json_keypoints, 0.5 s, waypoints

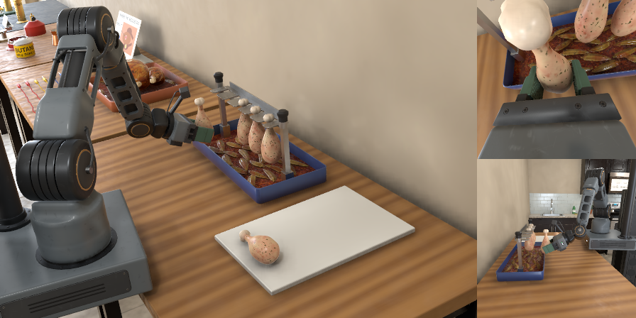R 440 403 99, 90 10 -43, 11 -99 0, 49. Base. Camera 91 -1060 734, 26 86 -44, 94 -33 -10
{"arm": {"points": [332.2, 390.4, 150.5, 436.2, 437.0, 99.3, 443.8, 368.1, 99.0]}, "base": [0.0, 0.0, 0.000]}

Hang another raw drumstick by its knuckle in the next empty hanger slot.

{"arm": {"points": [374.4, 394.4, 151.5, 478.5, 439.3, 100.2, 485.8, 373.8, 100.0]}, "base": [0.2, 0.0, 0.000]}
